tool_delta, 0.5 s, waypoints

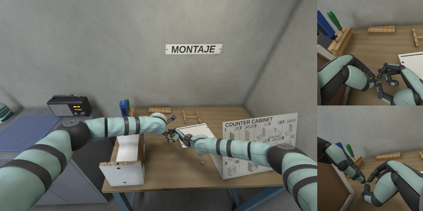R 40 577 442, -91 42 -3, -4 0 100, 3, tips 15 27 91, 16 47 91, 5 37 54. L 33 553 439, 50 86 2, 58 -32 -75, 0, tips 13 -32 104, 14 -48 105, 6 -37 57. Base. Head -1 38. Camera 687, 0 62 79, 100 0 0

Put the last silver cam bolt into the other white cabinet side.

R500500500500500500505t500498500i499506500m500500507 L500500500t500496499i500503499m500500500 B500500500
